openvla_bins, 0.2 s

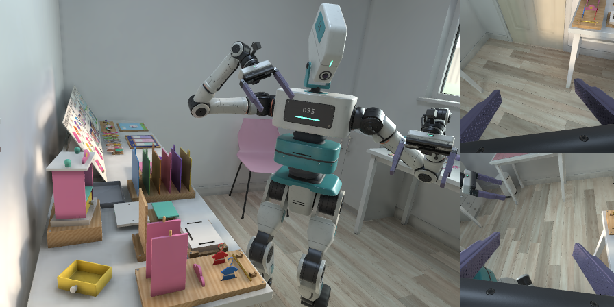R 167 -190 1126, 49 81 -31, -86 38 -34, 128. L 585 71 968, -52 77 -39, -78 -23 59, 128. Base. Camera 1305, 9 -95 -29

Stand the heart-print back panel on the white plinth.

128 128 128 128 128 128 255 127 128 128 128 128 128 255 128 128 114
